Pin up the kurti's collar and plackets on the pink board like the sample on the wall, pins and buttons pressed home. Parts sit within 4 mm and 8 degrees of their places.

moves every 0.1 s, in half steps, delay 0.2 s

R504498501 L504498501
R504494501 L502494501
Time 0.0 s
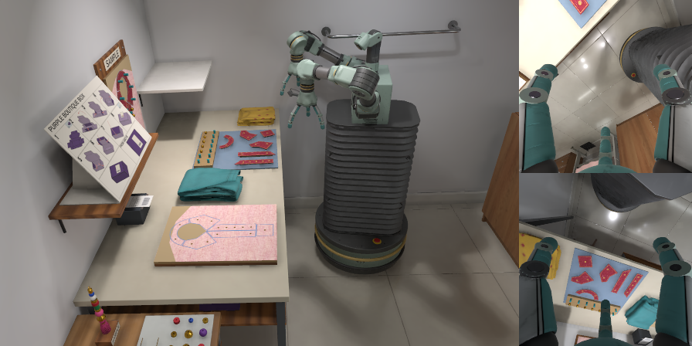C533 R536699737500600500483500401142t500418647i571541647m429541647e552657803 L542707663500600500517500599142t500582647i571459647m429459647e590643612

R504488501e499492497 L502488501e496490500
R502476501e498480499 L502476501e495478502
R501464503e498466499 L503462503e495464502
R503452503e498456499 L503450503e495452502
R503440503e501446498 L503440503e497444503
R504430501e503436497 L504430501e500438504
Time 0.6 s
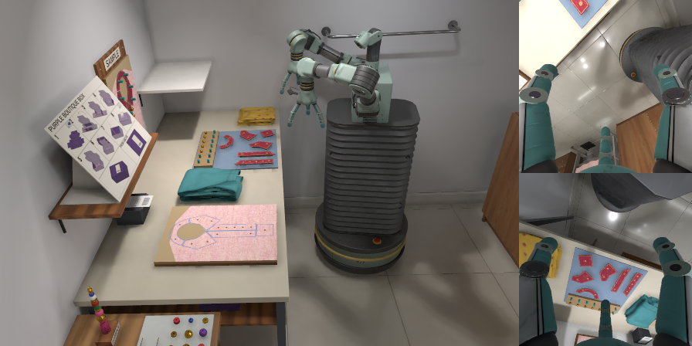C533 R536695737500600500483500401142t500418647i571541647m429541647e552652803 L542703663500600500517500599142t500582647i571459647m429459647e590639612

R502432501e503438497 L504432501e499440504
R504436501e501442496 L504436501e497442503
R504442501e499446497 L502442501e495444502
R503442503e498446499 L502442501e495444502
R503440503e498444499 L502440501e495442502
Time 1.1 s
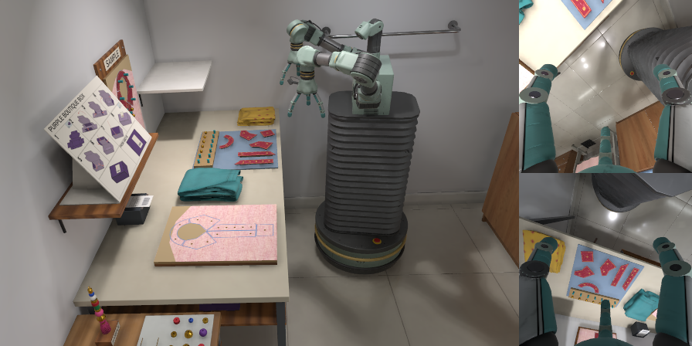C533 R536683737500600500483500401142t500418647i571541647m429541647e553640803 L542691663500600500517500599142t500582647i571459647m429459647e591627612

R503438503e500442500 L503438503e496442500
R504440501e498444499 L503440503e496442500
R504440501e499442497 L503440503e496442500
R502444501e498446499 L504442501e496442500
R502442501e499444497 L504440501e496442500
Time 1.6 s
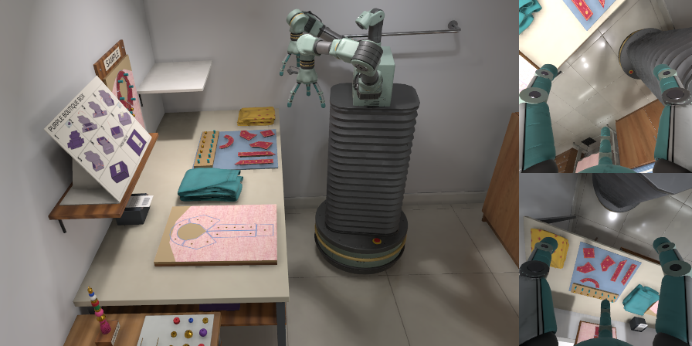C533 R536671737500600500483500401142t500418647i571541647m429541647e553629803 L542679663500600500517500599142t500582647i571459647m429459647e591616612

R502440501e499444497 L504440501e496442500
R504440501e499442497 L504438501e495442502
R503440503e498442499 L504438501e495442502
R503438503e500442500 L504438501e495440502
R503438503e498442499 L501438503e495440502
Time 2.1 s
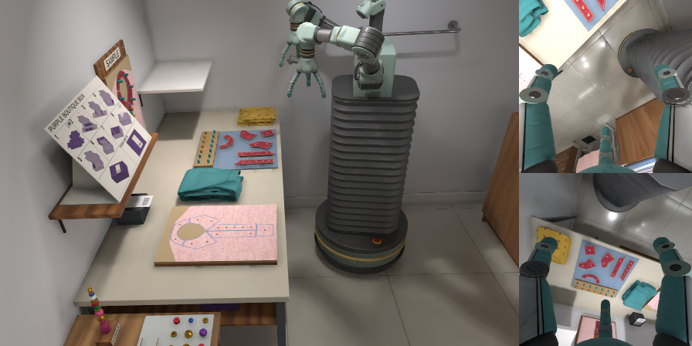C533 R536660737500600500483500401142t500418647i571541647m429541647e553617803 L542668663500600500517500599142t500582647i571459647m429459647e591604612

R504440501e498444499 L501440503e495440502
R504440501e498444499 L501440503e495442502
R504442501e498446499 L504442501e496444500
R504444501e498448499 L504444501e496444500
R504452501e496452500 L504452501e492448499
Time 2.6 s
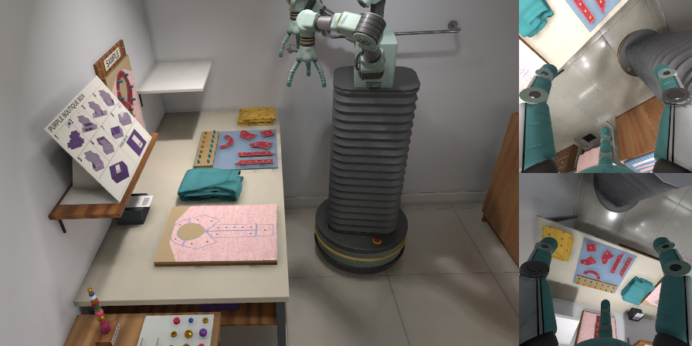C533 R536648737500600500483500401142t500418647i571541647m429541647e553606803 L542656663500600500517500599142t500582647i571459647m429459647e591593612

R504462501e493462502 L504462501e490456498
R503476503 L503474503
L503486503
hold
hold
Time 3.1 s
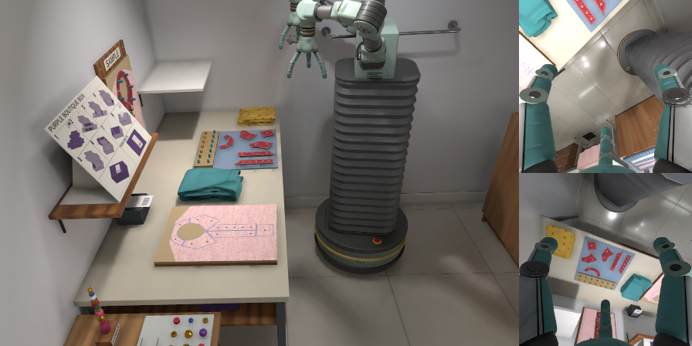C533 R536640737500600500483500401142t500418647i571541647m429541647e552598803 L542649663500600500517500599142t500582647i571459647m429459647e590585612

hold
L504494501
hold
hold
B501501505
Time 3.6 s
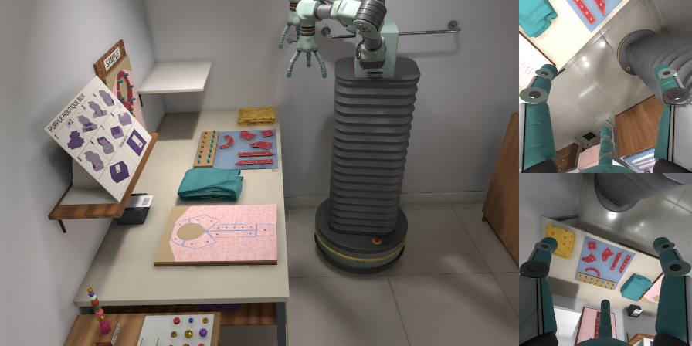C533 R536641737500600500483500401142t500418647i571541647m429541647e552598804 L542648663500600500517500599142t500582647i571459647m429459647e590585612

B504504513
B507507523
B510510532
B512513542
B514517551
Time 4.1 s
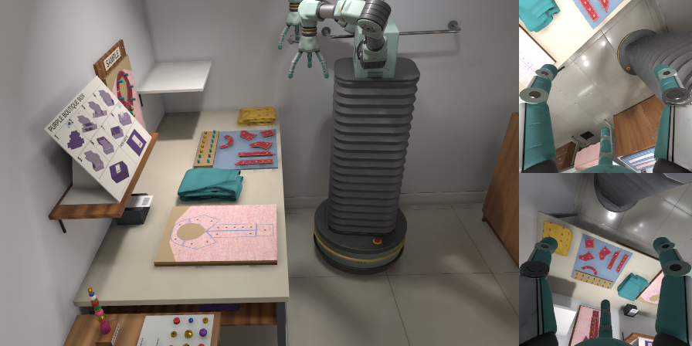C533 R534640730500600500489500401142t500418647i571541647m429541647e546598797 L543648657500600500511500599142t500582647i571459647m429459647e594585608

B516519558
B518521565
B520523571
B521525577
B522526581
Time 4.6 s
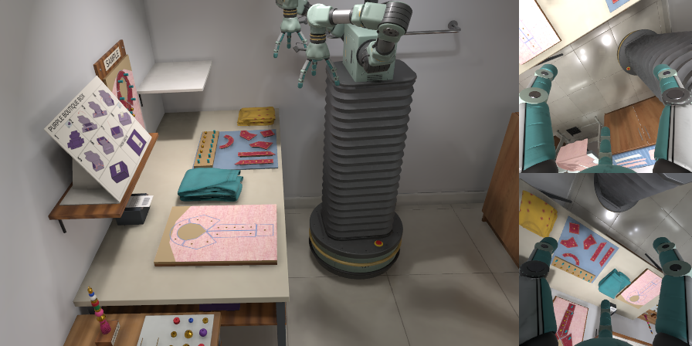C533 R527640704500600500507500400142t500418647i571541647m429541647e529598776 L550648633500600500492500600142t500582647i571459647m429459647e608585597

B522527584
B523528586
B523528586
B523528586
B523528585
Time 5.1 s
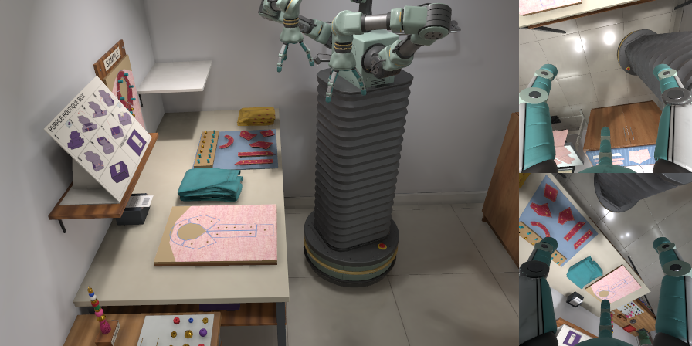C533 R527640658500600500539500408142t500418647i571541647m429541647e505598722 L572648598500600500461500592142t500582647i571459647m429459647e641585581

B522527582
B521525578
B520523573
B519522568
B517520561
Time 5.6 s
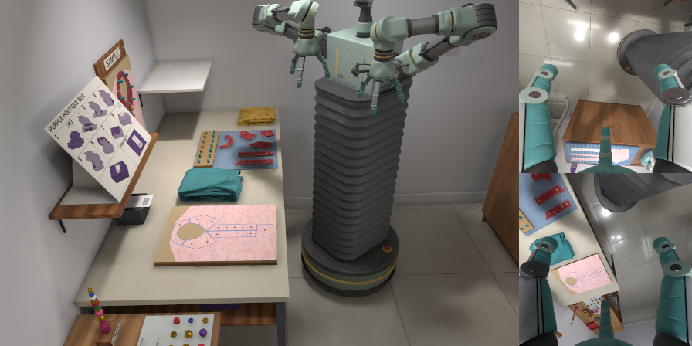C533 R539640622500600500561500421142t500418647i571541647m429541647e501598683 L597648576500600500438500579142t500582647i571459647m429459647e665585578

B515517553
B512514545
B510511536
B508508526
B505505516
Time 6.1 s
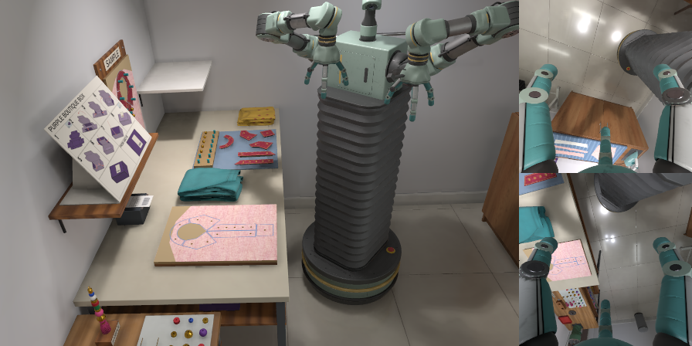C533 R554640597500600500576500435142t500418647i571541647m429541647e505598645 L621648564500600500424500564142t500582647i571459647m429459647e690585580

B502502508
B505501505
B512501509
B522502517
B531503524
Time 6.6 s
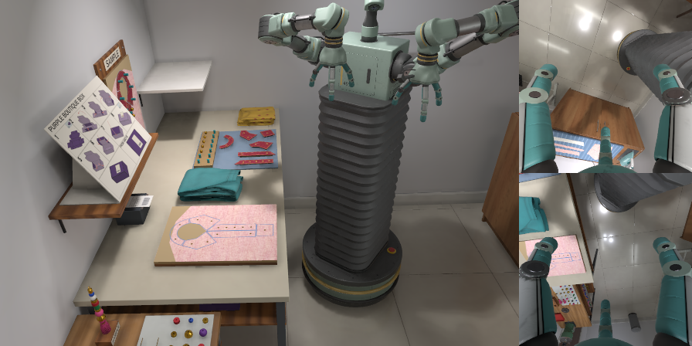C533 R557640593500600500579500438142t500418647i571541647m429541647e505598637 L625648563500600500421500561142t500582647i571459647m429459647e692585580

B539504530
B545506534
B549506538
B552507541
B553507542
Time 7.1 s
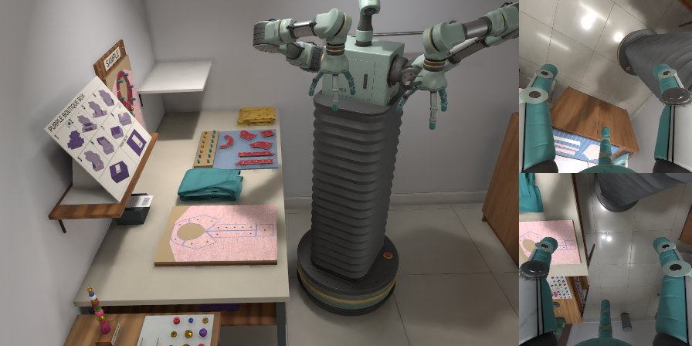C533 R555641572500600500584500446142t500418647i571541647m429541647e501599616 L626648548500600500416500554142t500582647i571459647m429459647e692585574

B553507542
B550506540
B547506537
B541505532
B535504527
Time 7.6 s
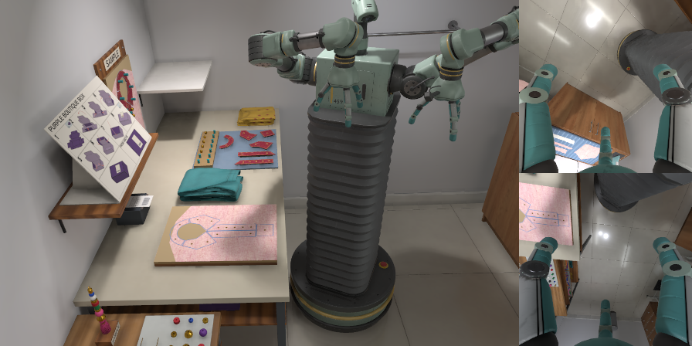C533 R558640542500600500591500459142t500418647i571541647m429541647e498598578 L631648529500600500409500541142t500582647i571459647m429459647e693585565

B527503521
B518502514
B508501507
hold
hold
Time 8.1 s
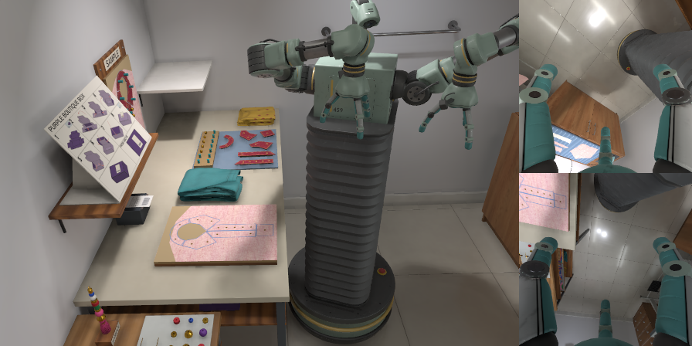C533 R561641525500600501594500466142t500418647i571541647m429541647e498598554 L635649518500600500406500533142t500582647i571459647m429459647e694585559

hold
hold
hold
hold
hold
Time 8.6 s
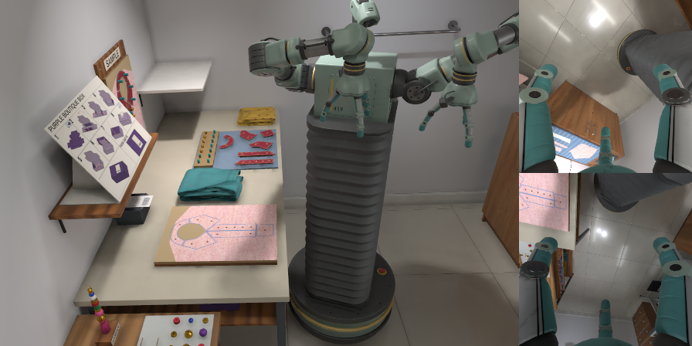C533 R561640527500600500594500466142t500418647i571541647m429541647e499598554 L635648519500600500406500533142t500582647i571459647m429459647e694585558

hold
hold
hold
hold
hold
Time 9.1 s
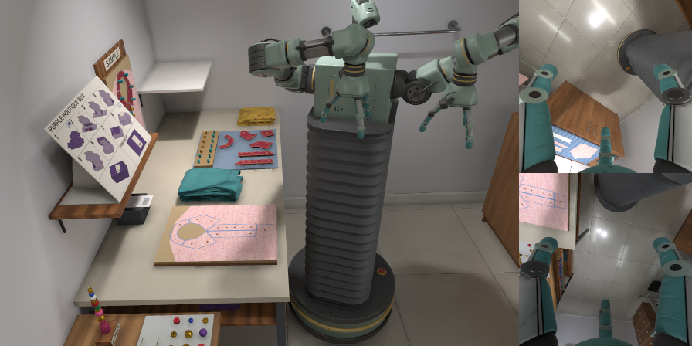C533 R561640527500600500594500466142t500418647i571541647m429541647e499598554 L635648519500600500406500533142t500582647i571459647m429459647e694585558

hold
E491500
E471500
E443500
E413501
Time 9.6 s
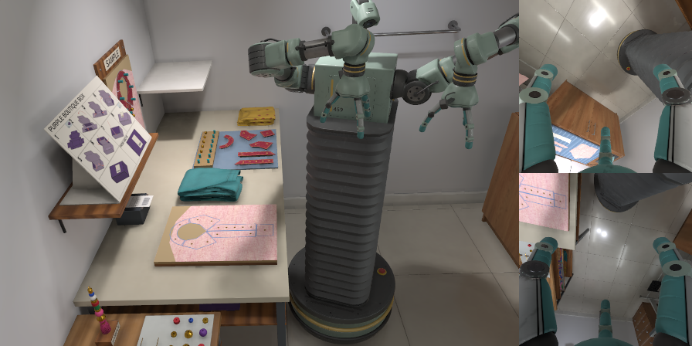C533 R561640526500600500594500466142t500418647i571541647m429541647e499598554 L635648519500600500406500533142t500582647i571459647m429459647e694585558

E384501
E360501
E341501
E330501
E325501
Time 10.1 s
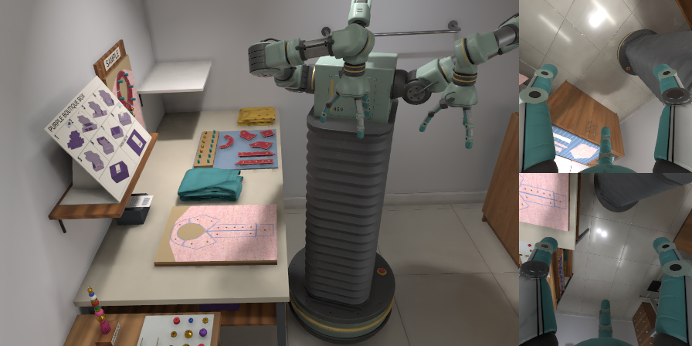C533 R561640526500600500594500466142t500418647i571541647m429541647e499598554 L635648519500600500406500533142t500582647i571459647m429459647e694585558

E327502
E337502
E354501
E377501
E404500
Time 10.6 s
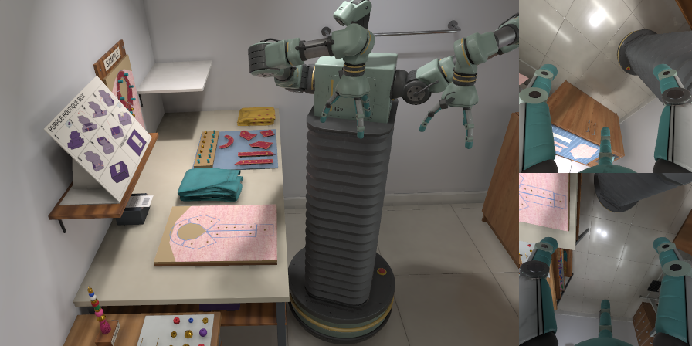C533 R561640526500600500594500466142t500418647i571541647m429541647e499598554 L635648519500600500406500533142t500582647i571459647m429459647e694585558

E436501
hold
hold
hold
hold
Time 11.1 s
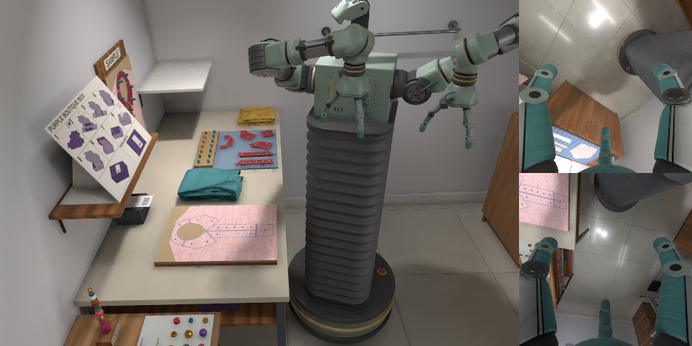C533 R561640526500600500594500466142t500418647i571541647m429541647e499598554 L635648519500600500406500533142t500582647i571459647m429459647e694585558

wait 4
R500498506
R502502506502496498500
R505504510504494496500
R509508511505490492500
R511510513507488489500
R515514517509486487500e495522490
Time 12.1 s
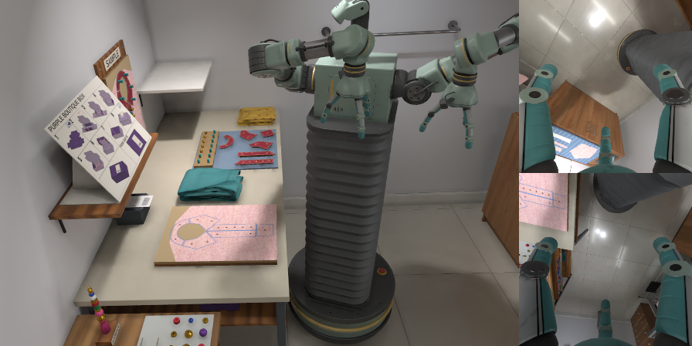C533 R562641527501600501595499468142t500418647i571541647m429541647e499599553 L635648519500600500406500533142t500582647i571459647m429459647e694585558

R520516518511484485500e493528489
R524520524513482481500e491530489
R526520526514478479500
R528520530514476475500
R533520533516474471500e491550483
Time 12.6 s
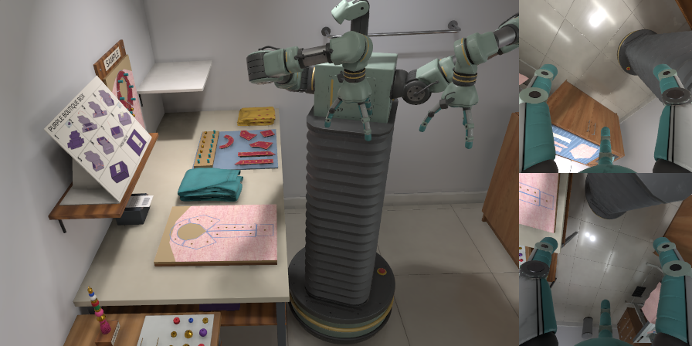C533 R567645530512599510597491479142t500418647i571541647m429541647e497605551 L635648519500600500406500533142t500582647i571459647m429459647e694585558

R535520539518474468500e489556483
R538516543519472464500e489558483
R540512547521470460500e489564483
R542508551523470456500e489572483
R542504553522470452500e487576485
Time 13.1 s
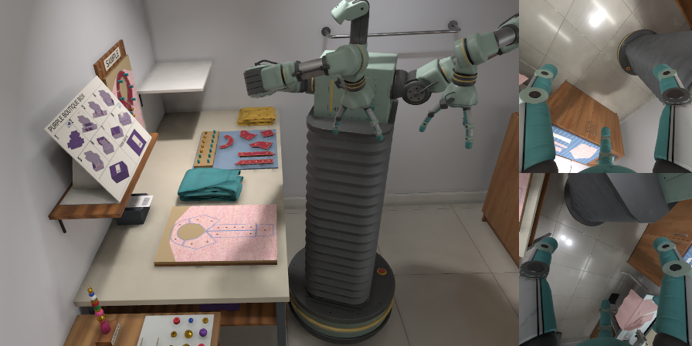C533 R574649538529592525596471495142t500418647i571541647m429541647e495615547 L635648519500600500406500533142t500582647i571459647m429459647e694585558

R543498555524472448500e487582487
R541488557524474444500e489584489
R537480559525474440500e485592493
R533470560527476436500e490598495
R529462558529480431500e490602499
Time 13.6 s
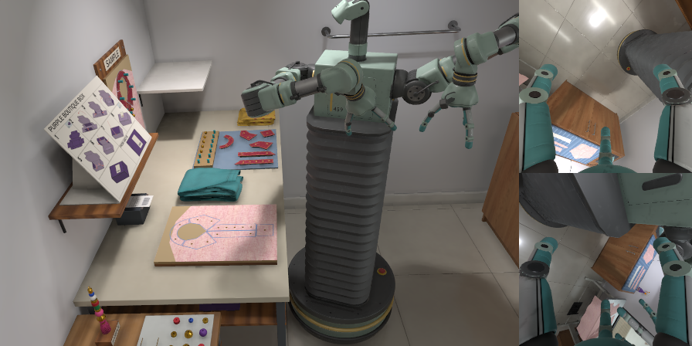C533 R584648549551572547579440506142t500418647i571541647m429541647e492631545 L635648519500600500406500533142t500582647i571459647m429459647e694585558

R524452552530484429500e492606503
R518444547532488425500e493612509
R507434540534492423500e493616515
R497428532536496421500e496620520
R486424521538500421500e498622526
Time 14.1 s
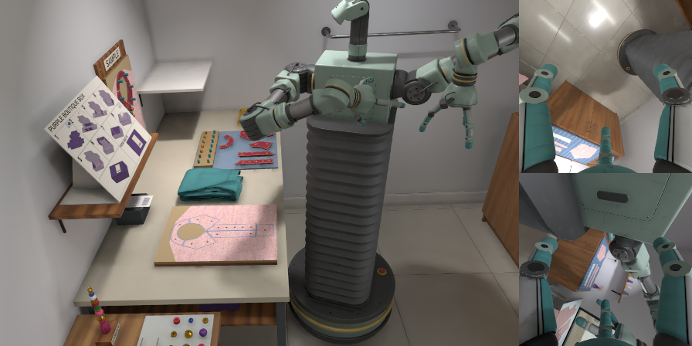C533 R589639558569536563546411499142t500418647i571541647m429541647e491647545 L635648519500600500406500533142t500582647i571459647m429459647e694585558

R475420508540506421500e501624534
R461420495544512422500e503624542
R448424480548516424500e504626550
R435432467550520426500e507626558
R424442452554524427500e509626565
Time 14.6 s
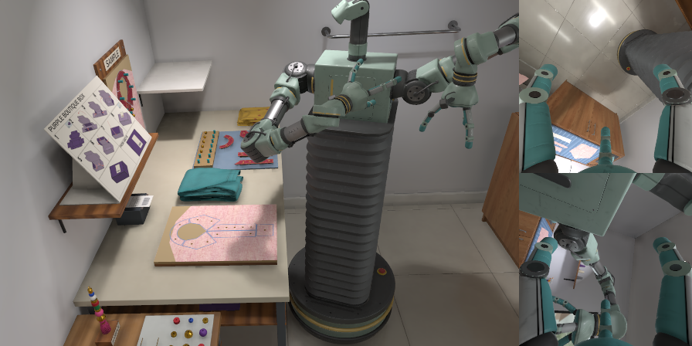C533 R585621560574473561489405471142t500418647i571541647m429541647e490675552 L635648519500600500406500533142t500582647i571459647m429459647e694585558

R415454439559528431500e514624575
R406472427563532437500e517620583
R399492418566532443500e520618593
R395516414570534448500e522612601
R394540410573532454500e525608608
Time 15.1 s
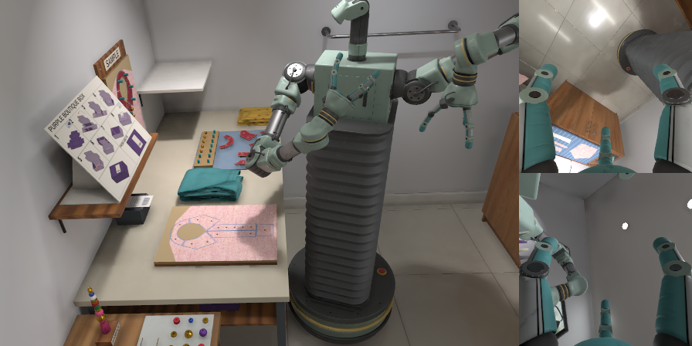C533 R568611546558423527443438446142t500418647i571541647m429541647e492699567 L635648519500600500406500533142t500582647i571459647m429459647e694585558

R397564412577532460500e528600618
R401588418577528466500e530592626
R410610427580526473500e533584632
R419630440581522479500e533576640
R432648453581516485500e536566644
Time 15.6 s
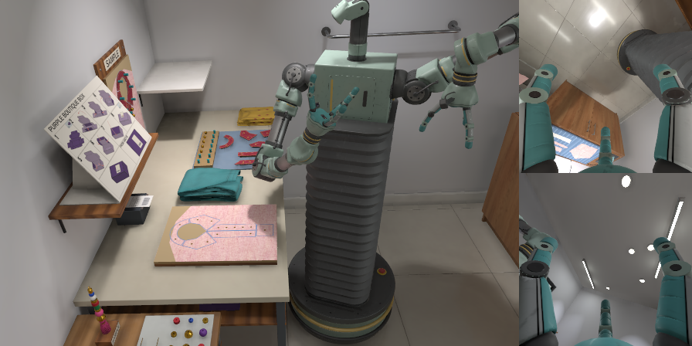C533 R547623527535411472420487441142t500418647i571541647m429541647e496719590 L635648519500600500406500533142t500582647i571459647m429459647e694585558

R446662472581510489500e538556649
R459672489582506495500
R473676510578500502500e542534651
R488670525575494508500e546522643
R501658540565488515500e546512629
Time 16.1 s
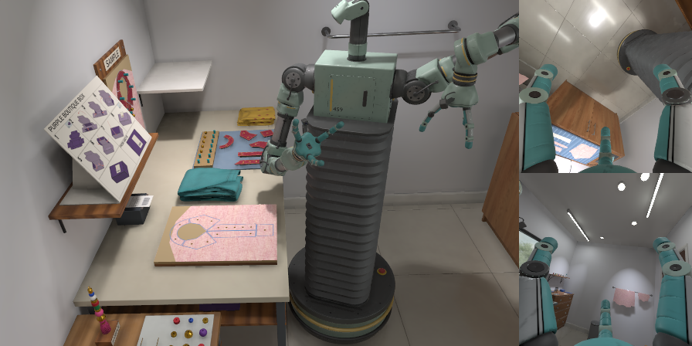C533 R536656519526438426416523451142t500418647i571541647m429541647e503730620 L635648519500600500406500533142t500582647i571459647m429459647e694585558

R510640553556482520500e547504613
R517620563546476524500e546500597
R522602570536472527500e547498583
R524584578526470528500e546496571
R525572586517468531500e545494563
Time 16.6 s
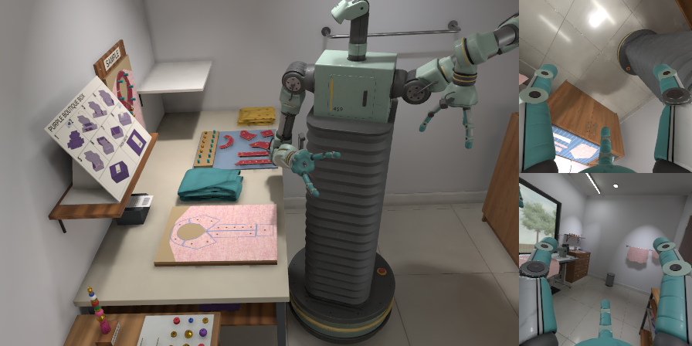C533 R538685528541474413417530452142t500418647i571541647m429541647e512731643 L635648519500600500406500533142t500582647i571459647m429459647e694585558

R524560596509466533500e543492559
R520550605499464536500e541490555
R515546613491464541500e537486557
R504546620480466550500e535484559
R490550629469470561500e529478566
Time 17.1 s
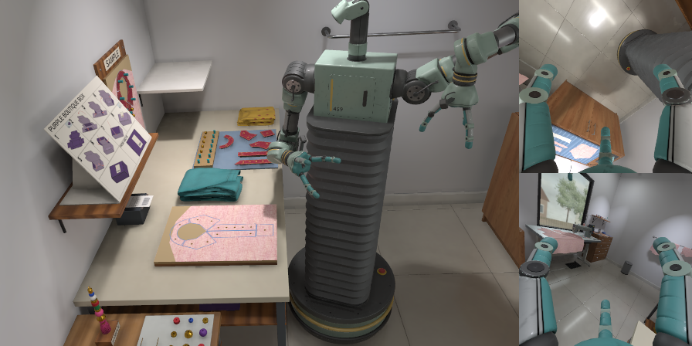C533 R543698547563492423425515436142t500418647i571541647m429541647e521729655 L635648519500600500406500533142t500582647i571459647m429459647e694585558

R475554632458474574500e524474570
R460558628450478582500e516470573
R447558619447482587500e506466570
R438556607447484587500e499466566
R434552600449484586500e493466563
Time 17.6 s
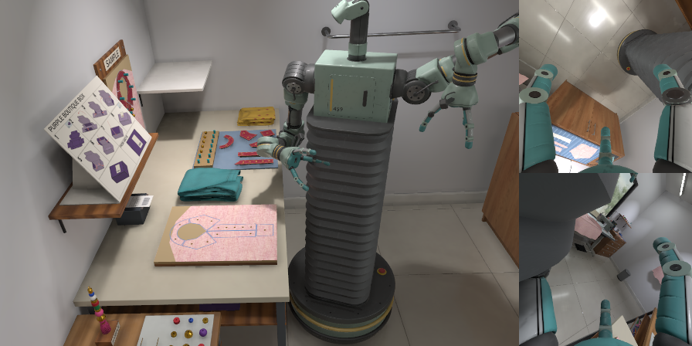C533 R539709572575508435441463428142t500418647i571541647m429541647e527724669 L635648519500600500406500533142t500582647i571459647m429459647e694585558

R431548594451482586500
R431542590453480584500
R431538590455478584500
R429534590456476582500
R427530592460472581500
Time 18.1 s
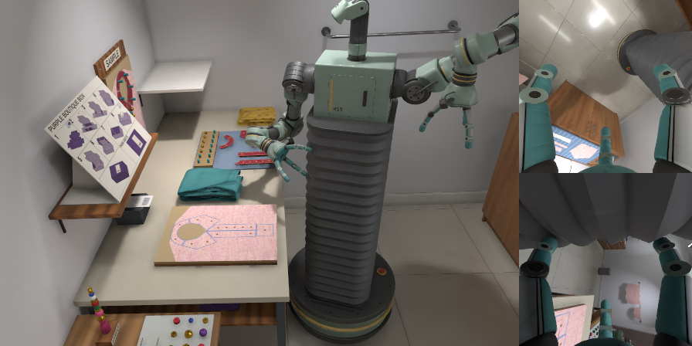C533 R526720590572530437485418444142t500418647i571541647m429541647e525717681 L635648519500600500406500533142t500582647i571459647m429459647e694585558

R425526594464470581500
R420522603470468581500
R411522616478468580500
R402520632492472575500
R397518645511486565500e509440557
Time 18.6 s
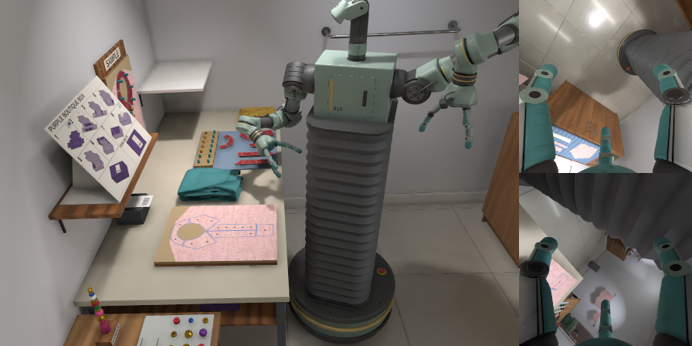C533 R510726609561553441542415468142t500418647i571541647m429541647e524709691 L635648519500600500406500533142t500582647i571459647m429459647e694585558

R398514655530510548500e522442552
R405512662548540528500e538450543
R417510665559568509500e547456534
R434506656560584497500e550464528
R451504642555590490500e550470522
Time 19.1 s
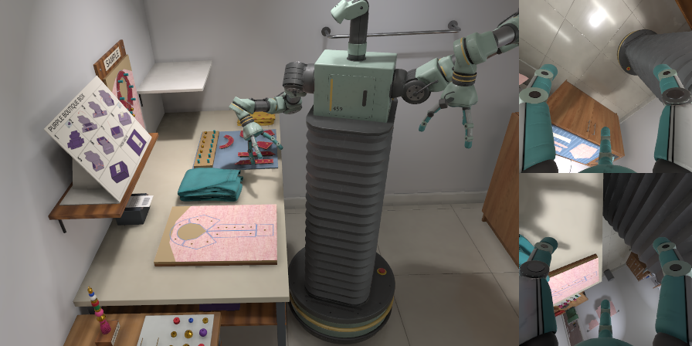C533 R490730639536579451562440449142t500418647i571541647m429541647e528698701 L635648519500600500406500533142t500582647i571459647m429459647e694585558

R466500629549590488500e547476514
R477498618543588486500e545480510
R485494612537586487500e543482509
R492494605535582489500e541482507
R496490601531580489500e537484507
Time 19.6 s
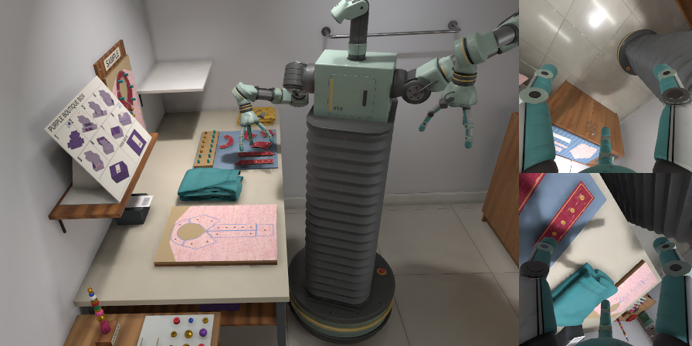C533 R482731666517592464513462408142t500418647i571541647m429541647e538693704 L635648519500600500406500533142t500582647i571459647m429459647e694585558

R502488596529576492500e535484505
R505486592527572492500e532484503
R507486588526570494500e532484503
R511484583522566494500e530484502
R512484579520564496500e528486502
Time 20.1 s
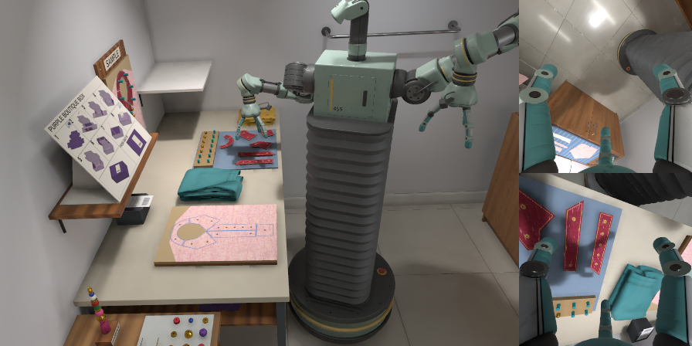C533 R482729685507597477462481409142t500418647i571541647m429541647e544689705 L635648519500600500406500533142t500582647i571459647m429459647e693585558

R514482575520560496500e526486502
R514482569518556497500e524488502
R515482565516552497500e522488502
R517484559514548499500e520488500
R516484555514544499500e520490500
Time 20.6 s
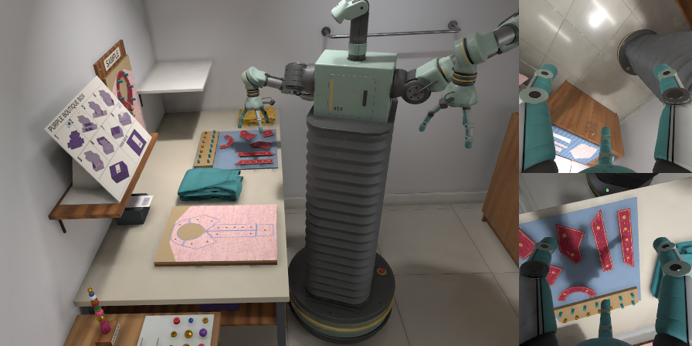C533 R484726700502599488428493431142t500418647i571541647m429541647e550687705 L635648520500600500406500533142t500582647i571459647m429459647e694585558

R516484549514540499500e518490501
R516484545512536499500e514492501
R513486539510532499500e514492501
R513486533508528499500e512494499
R510488527506522502500
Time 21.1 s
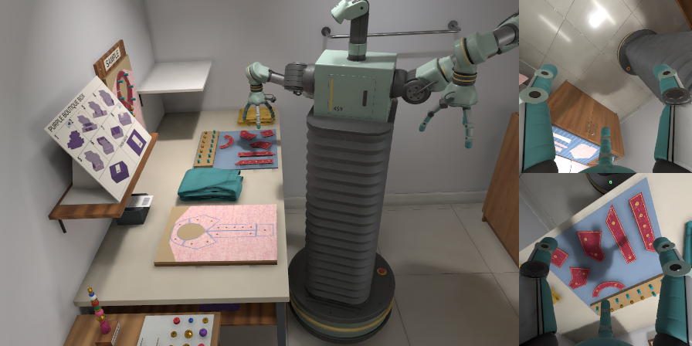C533 R487723710501600496412499453142t500418647i571541647m429541647e553685706 L635648520500600500406500533142t500582647i571459647m429459647e693585558

R508490523506518500500
R507494517504514500500
R505494514504512500500
hold
hold
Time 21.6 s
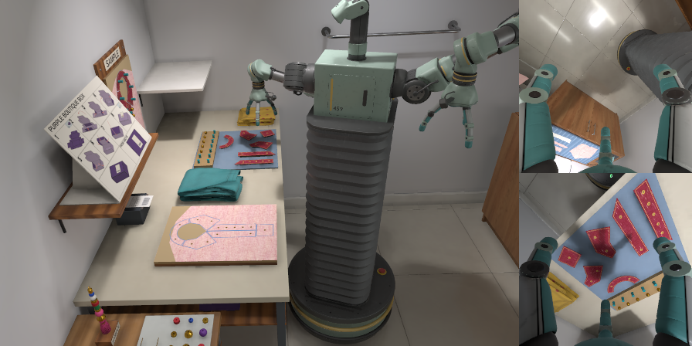C533 R489721714500600499406500465142t500418647i571541647m429541647e555684706 L635648520500600500406500533142t500582647i571459647m429459647e694585558

hold
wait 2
R500518502500506500500t500502500i499499500m501499500
R502538504500514500500t500510500i492495500m509495500
R504556504500524500500t500512500i490494500m510494500e499556468
R504562504500532500500t500510500i491495500m509495500e499562462
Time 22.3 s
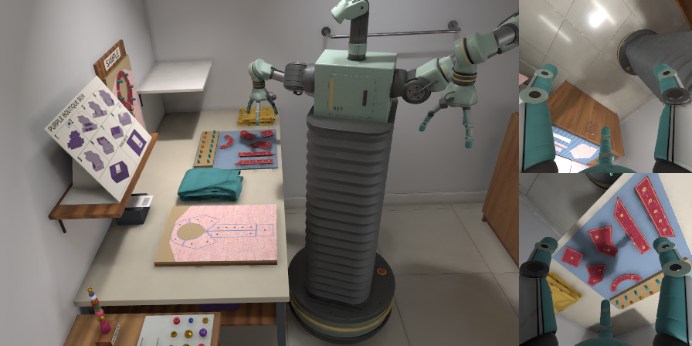C533 R490722715500600500405500468142t500420647i570540647m430540647e555685705 L635648520500600500406500533142t500582647i571459647m429459647e694585558

R504564504500536500500t500507499i491495499m509495499e497562460
R504566506500538500500t500506500i491495500m509495500e497558458
R506566505500538500500t500505500i490495500m510495500e494558456
R506566505500538500500t500506500i490494500m510494500e494556454
R506566504500538500500t500507500i490494500m510494500e492556452
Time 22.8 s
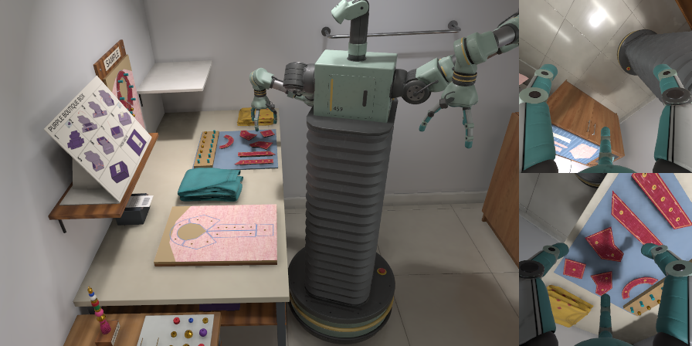C533 R490735716500600500401500489110t500435647i554531647m447531647e555697697 L635648520500600500406500533142t500582647i571459647m429459647e694585558

R504566504500540500500t500508500i496498500m504498500e490554453
R504566504500540500500t500508500i496498500m504498500e486554451
R504566504500538500500t500508500
R502560504500528500500t500501500i492495499m508495499
R502552504502518500500t500518498i472484493m527484493
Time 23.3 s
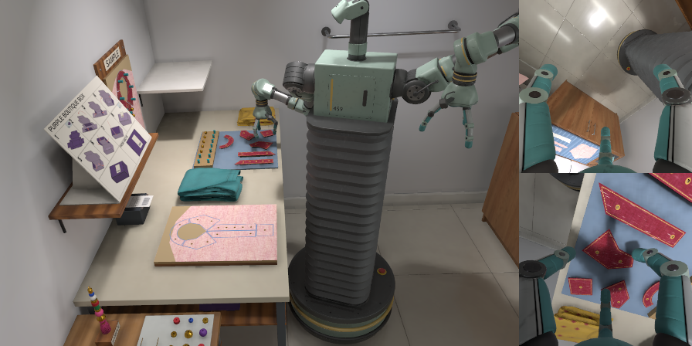C533 R492748717500600499401500516087t500447647i544525647m457525647e553708688 L635648519500600500406500533142t500582647i571459647m429459647e694585558

R500534502t500506499i494496499m506497499
Rt500499500i509505501m491505501
Rt500493501
Rm491505501
hold
